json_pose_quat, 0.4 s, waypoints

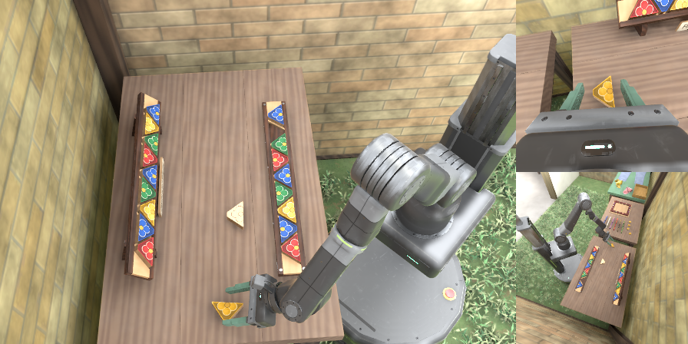R 604 -192 58, 52 -63 -58, -77 -64 0, 68. Base. Camera 845 130 1264, -39 -37 -84, -68 73 0
{"arm": {"position": [0.604, -0.192, 0.058], "rotation": [0.197, 0.803, -0.379, 0.416], "gripper": 0.068}, "base": [0.000, 0.000, 0.000]}

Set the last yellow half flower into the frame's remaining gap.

{"arm": {"position": [0.611, -0.198, 0.023], "rotation": [0.196, 0.805, -0.374, 0.417]}}
